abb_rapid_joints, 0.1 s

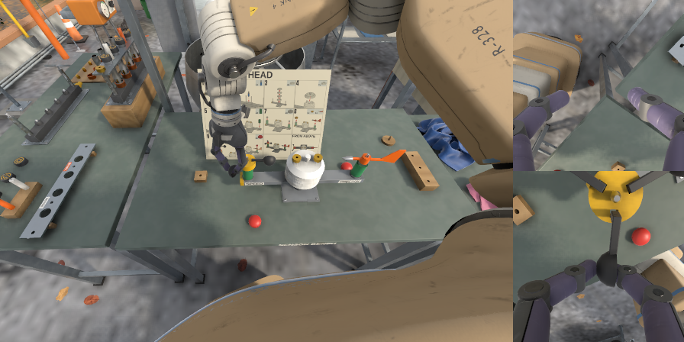R joints 114 1 -126 84 -52 32 -42, 407 -82 174, -8 8 -99, -79 -62 1, 0, tips 0 -8 145, 0 7 146. L joints 141 59 -133 117 -81 22 -19, 322 408 253, 0 0 -100, 94 34 0, 56, tips 0 37 146, 0 -36 146. Torso joints 599. Base. Camera 85 -25 599, 55 -22 -81, -37 -93 0
T_ROB_R: MoveAbsJ [114.3,0.8,-126.1,83.9,-51.6,32.1,-41.9], vmax, fine, tool0;
T_ROB_R: g_MoveTo 0.0;
T_ROB_R: Set_thumb [0.0,-8.5,145.2];
T_ROB_R: Set_index [0.0,7.5,146.1];
T_ROB_L: MoveAbsJ [141.2,58.6,-133.0,117.3,-81.2,22.4,-18.9], vmax, fine, tool0;
T_ROB_L: g_MoveTo 56.4;
T_ROB_L: Set_thumb [0.0,36.8,145.9];
T_ROB_L: Set_index [0.0,-36.2,146.3];
Set_torso [598.5];
Set_base [0.0,0.0,0.0];

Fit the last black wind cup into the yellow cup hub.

T_ROB_R: MoveAbsJ [113.6,0.8,-126.2,83.8,-51.3,31.4,-41.8], vmax, fine, tool0;
T_ROB_R: Set_thumb [0.0,6.4,138.0];
T_ROB_R: Set_index [0.0,-15.0,133.3];
T_ROB_L: g_MoveTo 56.8;
T_ROB_L: Set_thumb [0.0,37.4,145.9];
T_ROB_L: Set_index [0.0,-36.4,146.3];
Set_base [-0.2,0.2,0.0];
